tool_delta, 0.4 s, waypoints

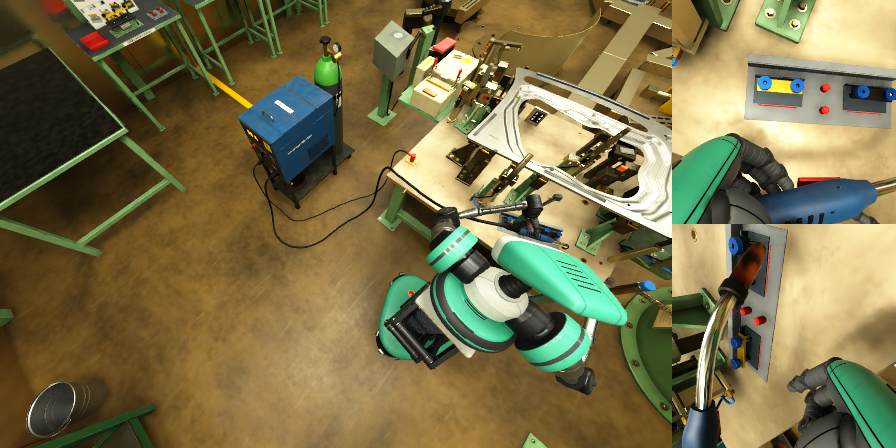R 964 1154 315, -63 -15 76, 27 88 40, 71, tips 16 -12 123, 16 104 124, 6 44 74, -10 40 66, -22 39 60. L 886 1092 427, 45 59 -67, -2 -75 -66, 27, tips 15 -28 124, 21 -71 125, 5 -70 127, -13 -67 122, -28 -66 109. Base. Camera 1976, -4 91 41, 100 4 0

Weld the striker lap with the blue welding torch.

R516502504520525537501t500500500i500501500m500499501r500500500l500500500 L500501499501500498485t510467487i500514496m500517492r501506498l501502500
